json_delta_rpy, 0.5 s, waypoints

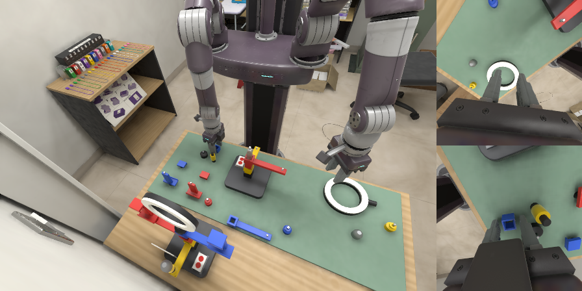R 325 -90 36, 0 -1 -100, 99 -12 0, 41. L 402 358 204, 1 0 -100, -81 -58 0, 32. Base. Camera 809 227 765, -53 -33 -78, -41 90 -11

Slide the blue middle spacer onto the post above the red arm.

{"right": {"position": {"x": -0.6, "y": 0.2, "z": -3.5}, "rotation": {"roll": 0.4, "pitch": -0.1, "yaw": 0.0}, "grip": 0.01}, "left": {"position": {"x": -0.3, "y": 0.1, "z": 0.1}}, "base": {"forward": -0.1, "left": 0.1, "turn_left": 0.0}}
